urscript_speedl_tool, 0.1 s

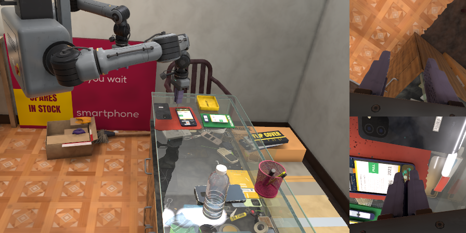R 82 701 1378, 0 100 0, -48 0 88, 9. L -235 662 1649, 0 100 0, 83 0 56, 50. Base. Camera 1723, 5 50 87, 100 -9 0

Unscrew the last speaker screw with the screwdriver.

speedl(in_tool([0.000, -0.003, 0.010, 0.00, 0.00, 0.23]), a=5) # right
rq_move(255) # right
speedl(in_tool([0.000, 0.000, 0.000, 0.00, 0.00, 0.00]), a=5) # left
rq_move(119) # left
set_base([0.000, 0.000, 0.00])
